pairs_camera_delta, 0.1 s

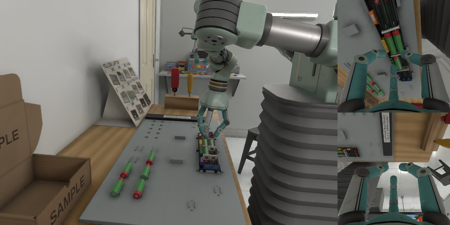R 144 -242 1185, -3 96 27, 58 -20 79, 28, tips 0 -22 147, 20 11 147, -19 11 147. L 137 68 882, -14 95 27, 98 11 15, 39, tips 0 27 146, 24 -14 147, -24 -14 147. Base. Camera 376, 3 -96 -27

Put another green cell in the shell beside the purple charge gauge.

R: position x=-1 y=+0 z=-1 rotation rx=+0.1 ry=+0.0 rz=-0.1 grip=-1 thumb thumb_x=+0 thumb_y=+0 thumb_z=+0 index index_x=-1 index_y=+0 index_z=-1 middle middle_x=+0 middle_y=+0 middle_z=+0 | L: position x=-38 y=+10 z=-38 rotation rx=+3.5 ry=-23.4 rz=-7.8 grip=-1 thumb thumb_x=+0 thumb_y=+0 thumb_z=+0 index index_x=+0 index_y=+0 index_z=+0 middle middle_x=+1 middle_y=+1 middle_z=+0 | base forward=+0 left=+0 turn_left=+0.0
